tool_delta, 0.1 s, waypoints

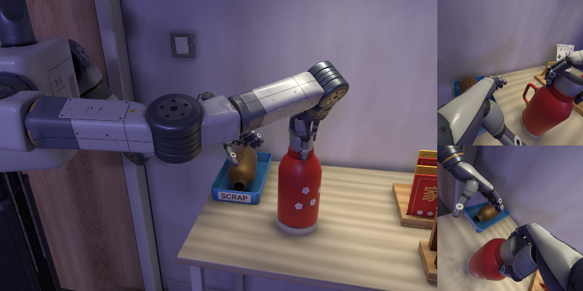R 183 420 847, 0 100 0, -8 0 100, 55, tips 15 12 124, 21 82 125, 4 83 125, -12 75 121, -28 78 110. L 64 463 921, 64 67 -38, -51 0 -86, 96, tips 15 26 114, 21 -120 115, 3 -121 117, -13 -122 112, -28 -117 93. Base. Camera 1430, -2 43 90, 100 5 0

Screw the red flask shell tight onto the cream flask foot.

R501497504500500542484t503545486i499473494m501485497r501495499l500500500 L501501501501500499500t500500500m500500500r500500500l500499499 B500500500
